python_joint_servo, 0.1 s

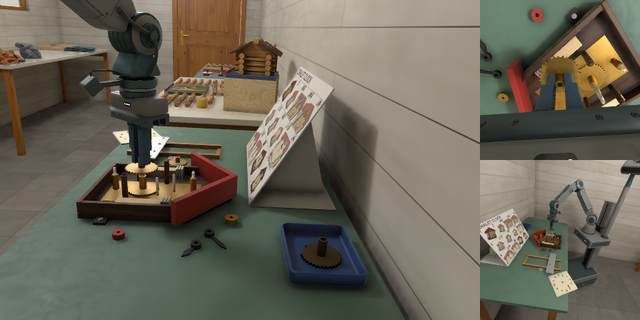R joints 45 35 56 110 -35 54 0, 527 -18 944, 0 1 -100, -47 88 1, 12. Torso joints 497. Base. Camera 414 -680 1186, 41 84 -35, 91 -42 5
arm.servo_j([0.782, 0.617, 0.976, 1.913, -0.614, 0.951, 0.001])
arm.gripper.move(0.012)
torso.move(0.497)
base.move(0.000, 0.000, 0.000)

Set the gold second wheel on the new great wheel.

arm.servo_j([0.666, 0.705, 0.974, 1.813, -0.677, 0.993, 0.004])
arm.gripper.move(0.000)
